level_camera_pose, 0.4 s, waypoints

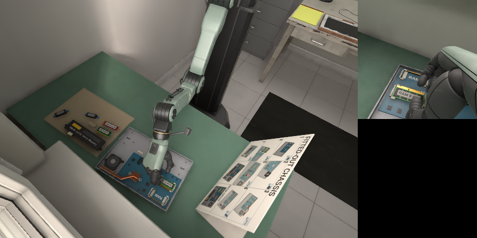R 1 795 264, 27 91 -31, -55 -12 -83, 13, tips 22 33 128, 23 78 130, 8 52 89, -13 48 79. Base. Camera 836, 6 82 56, 100 -7 0
R500699316527591469445488417013t500500500i500500500m500500500r500500500 B500500500

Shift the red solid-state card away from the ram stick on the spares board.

R487694328514597479449489415006t501504499i501496500m500500498r500500499
